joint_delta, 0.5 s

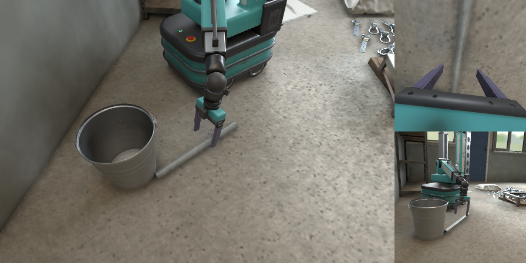R joints -56 72 73 -10 -65 56, 421 471 92, 20 1 -98, -6 100 0, 104. Torso joints 16. Camera 797 1017 927, -34 -54 -77, -83 56 -3

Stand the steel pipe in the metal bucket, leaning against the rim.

R507473502502524498500
